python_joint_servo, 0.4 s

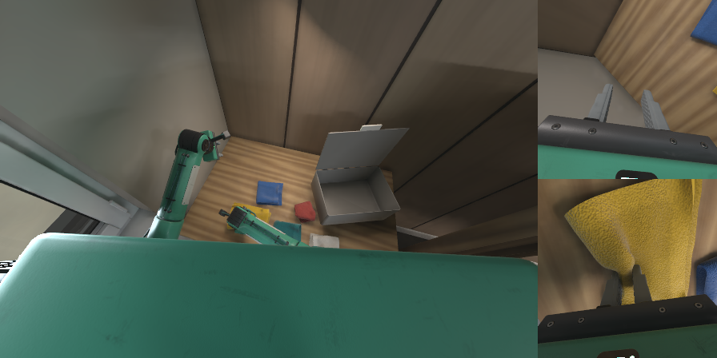R joints 14 -8 -61 66 -4 -76 -20, 401 131 820, 21 -3 -98, 97 -13 21, 15. L joints 15 15 -10 107 15 -83 -63, 634 252 1106, 57 -8 -81, -80 -24 -54, 42. Torso joints 926. Base. Head 3 58. Camera 121 5 1703, 53 3 -85, 5 -100 0
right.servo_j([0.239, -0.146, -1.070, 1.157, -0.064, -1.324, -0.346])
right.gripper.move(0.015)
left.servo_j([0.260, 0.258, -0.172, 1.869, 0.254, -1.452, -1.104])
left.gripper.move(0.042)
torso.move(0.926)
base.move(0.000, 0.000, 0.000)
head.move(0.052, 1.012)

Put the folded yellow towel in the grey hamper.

right.servo_j([0.245, -0.143, -1.067, 1.150, -0.056, -1.318, -0.359])
right.gripper.move(0.007)
left.servo_j([0.263, 0.258, -0.172, 1.866, 0.255, -1.453, -1.104])
head.move(0.050, 1.011)
